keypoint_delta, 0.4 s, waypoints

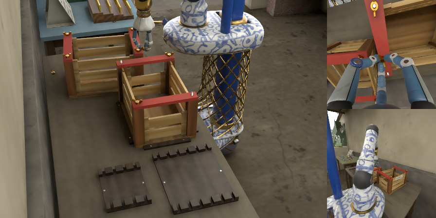R -82 904 1684, 0 100 -1, -43 -1 -90, 11, tips 0 -12 146, 13 8 146, -12 7 146. Base. Camera 1953, 0 59 80, 100 0 0

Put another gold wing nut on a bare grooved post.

R501500499495500491505500510t500508496i488493494m512496494 B494554500
